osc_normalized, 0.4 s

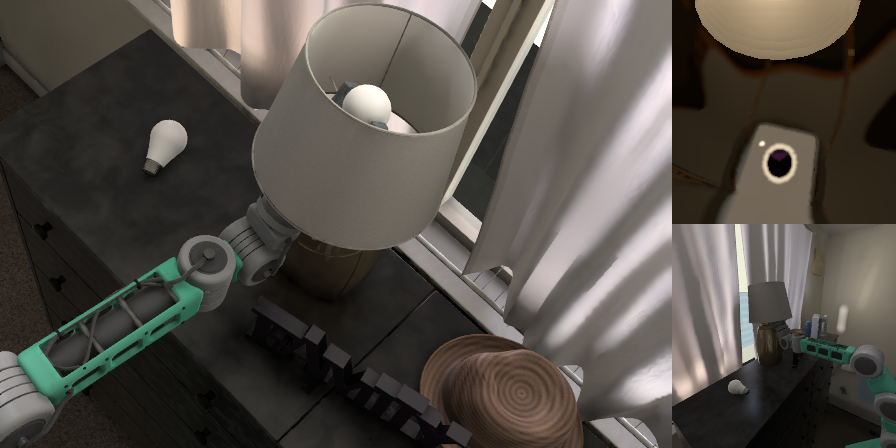R 478 -527 400, 33 -44 83, 89 43 -12, 58. Camera -160 -346 1271, 48 -15 -87, -2 -99 16

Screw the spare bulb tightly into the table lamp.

[-0.008, -0.018, 0.001, -0.002, 0.005, 0.666, -0.20]
